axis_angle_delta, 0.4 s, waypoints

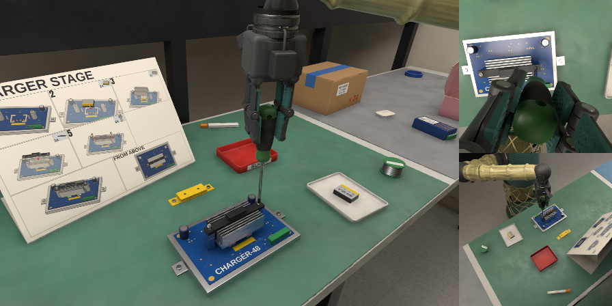R 725 -67 234, 1 0 -100, -15 -99 0, 31. Base. Camera 341 162 440, 79 -34 -51, -38 -92 3

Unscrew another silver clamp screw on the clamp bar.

position: -0.1 0.0 -0.3; rotation: 0.00 0.01 1.00 44.9; gripper: 0.0
base: 0.0 0.0 0.0
